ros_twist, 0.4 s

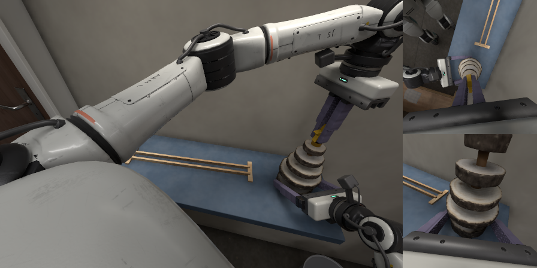R 584 118 21, 44 72 -53, 86 -52 0, 109. L 582 118 224, 0 0 -100, 45 89 0, 12. Base. Head 49 40. Camera 126 64 515, 51 58 -64, 75 -66 0

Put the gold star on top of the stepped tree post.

right_twist: {linear: {x: 0.000, y: 0.000, z: 0.000}, angular: {x: 0.00, y: 0.00, z: 0.00}}
right_gripper: {position: 0.099}
left_twist: {linear: {x: 0.000, y: 0.001, z: 0.000}, angular: {x: 0.00, y: 0.01, z: 0.78}}
left_gripper: {position: 0.050}
cmd_vel: {linear: {x: 0.000, y: 0.000}, angular: {z: 0.000}}
head: {pan: 0.00, tilt: 0.00}
